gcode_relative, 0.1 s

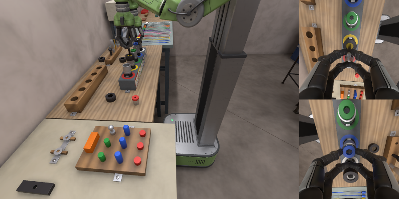R 389 -111 1001, 0 0 -100, 100 -5 0, 26, tips 18 -20 146, 18 21 146, -18 6 142, -18 -6 141. L 393 99 1056, 5 -1 -100, -100 -1 -5, 5, tips 18 10 146, 18 -11 146, -18 -6 145, -18 6 146. Base. Camera 191 821 1304, 12 -76 -64, -99 -10 -7

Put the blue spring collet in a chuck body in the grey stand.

T1 G91 G1 X-0.2 Y0.0 Z-2.0 A0.0 B0.0 C0.0 S11.0
T1 M100 (thumb) 0.0 -5.5 2.0
T1 M100 (index) 0.0 7.6 3.1
T1 M100 (middle) 0.0 2.1 1.5
T1 M100 (ring) 0.0 -2.1 1.5
T2 G91 G1 X0.2 Y-0.3 Z-4.9 A0.0 B0.0 C0.0 S0.0
